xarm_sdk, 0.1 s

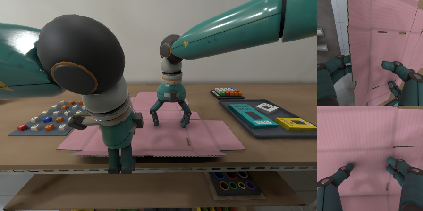R 548 -40 19, 1 -1 -100, 1 -100 1, 78, tips 0 -48 146, 12 47 146, -12 46 147. L 418 70 41, 39 -1 -92, 92 0 39, 50, tips 0 32 129, 12 -35 131, -12 -35 131. Base. Head 0 28. Camera 197 0 272, 88 0 -47, 0 -100 0
right.set_servo_cartesian([547.9, -40.5, 19.0, 179.4, -0.4, 0.7])
right.set_gripper_position(523)
right.move_thumb(0.0, -48.1, 145.5)
right.move_index(11.5, 47.0, 146.4)
right.move_middle(-11.5, 46.0, 146.6)
left.set_servo_cartesian([417.9, 70.3, 41.2, 156.8, 0.3, 89.8])
left.set_gripper_position(339)
left.move_thumb(0.0, 32.4, 129.5)
left.move_index(11.5, -34.9, 131.2)
left.move_middle(-11.5, -35.0, 131.4)
base.move(0.0, 0.0, 0.0)
head.move(0.1, 28.0)

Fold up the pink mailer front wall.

right.set_servo_cartesian([546.6, -40.3, 4.2, 178.5, -0.3, 0.9])
right.set_gripper_position(554)
right.move_thumb(0.0, -53.3, 145.9)
right.move_index(11.5, 46.8, 146.2)
right.move_middle(-11.5, 45.0, 147.6)
left.set_servo_cartesian([444.4, 70.4, 61.1, 157.2, 0.4, 89.9])
left.set_gripper_position(236)
left.move_thumb(0.0, 32.3, 128.9)
left.move_index(11.5, -29.9, 130.3)
left.move_middle(-11.5, -29.4, 130.4)
base.move(0.1, -0.2, 0.0)
